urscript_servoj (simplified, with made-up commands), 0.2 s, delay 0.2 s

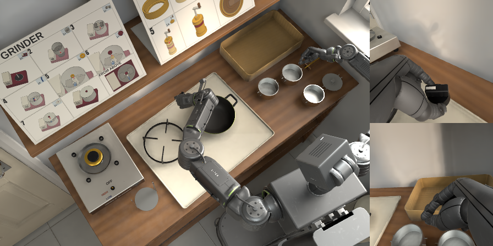R joints 71 75 -79 80 139 -44 -4, 565 -358 219, 0 77 -64, 100 0 0, 0, tips 8 39 103, 18 37 103, 5 37 58, -8 35 51, -18 34 47. L joints 81 21 -102 68 40 -76 145, 696 170 111, 48 -15 -87, -29 -96 0, 19, tips 13 -17 104, 13 -60 106, 5 -38 53, -9 -36 48, -18 -35 43. Torso joints 785. Base. Camera 3 487 1629, 35 -16 -92, -44 -90 -1
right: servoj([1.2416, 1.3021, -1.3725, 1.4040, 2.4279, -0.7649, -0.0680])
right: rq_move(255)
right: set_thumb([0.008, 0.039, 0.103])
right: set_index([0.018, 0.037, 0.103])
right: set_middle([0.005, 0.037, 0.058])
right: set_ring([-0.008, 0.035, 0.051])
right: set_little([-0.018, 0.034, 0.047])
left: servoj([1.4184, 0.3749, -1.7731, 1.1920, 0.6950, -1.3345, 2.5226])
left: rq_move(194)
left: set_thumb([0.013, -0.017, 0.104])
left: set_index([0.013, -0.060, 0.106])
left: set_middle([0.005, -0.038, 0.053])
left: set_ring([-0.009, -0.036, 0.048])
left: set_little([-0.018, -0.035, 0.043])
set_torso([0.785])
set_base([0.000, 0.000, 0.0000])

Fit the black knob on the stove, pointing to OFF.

right: servoj([1.2472, 1.3067, -1.3756, 1.4219, 2.4152, -0.7555, -0.0524])
right: set_thumb([0.010, 0.037, 0.104])
right: set_index([0.017, 0.037, 0.103])
left: servoj([1.4184, 0.3859, -1.7728, 1.2024, 0.6940, -1.3316, 2.5246])
left: rq_move(243)
left: set_thumb([0.013, -0.025, 0.103])
left: set_index([0.014, -0.053, 0.104])
left: set_middle([0.005, -0.038, 0.054])
left: set_ring([-0.009, -0.035, 0.047])
set_base([-0.008, 0.033, -0.0134])
